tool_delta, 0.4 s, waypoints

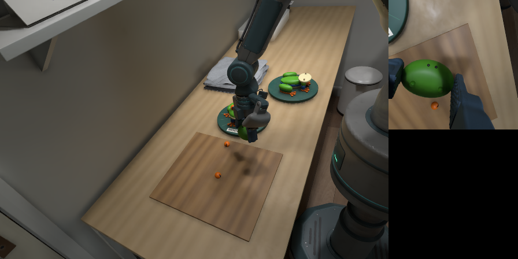R 85 611 605, 5 99 -13, 36 -14 -92, 72. Base. Camera 748, -12 66 74, 98 18 0

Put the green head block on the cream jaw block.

R607399474500497527496 B500500500
